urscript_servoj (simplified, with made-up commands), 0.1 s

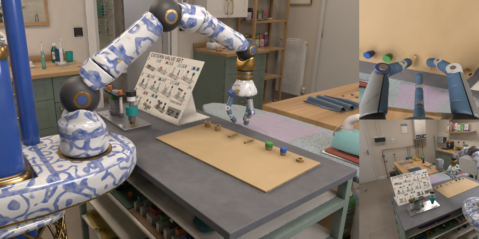R joints 14 44 6 74 -5 63 -85, 614 -96 106, 0 1 -100, 22 98 1, 36, tips 0 -26 147, 23 13 147, -22 13 147. Torso joints 584. Base. Camera -250 -947 503, 54 78 -32, 82 -57 0
servoj([0.2415, 0.7640, 0.1128, 1.2860, -0.0793, 1.0973, -1.4764])
rq_move(190)
set_thumb([0.000, -0.026, 0.147])
set_index([0.023, 0.013, 0.147])
set_middle([-0.022, 0.013, 0.147])
set_torso([0.584])
set_base([0.000, 0.000, 0.0000])

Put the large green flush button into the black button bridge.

servoj([0.3020, 0.8931, 0.0917, 1.0833, -0.0738, 1.1614, -1.4985])
set_thumb([0.000, -0.026, 0.146])
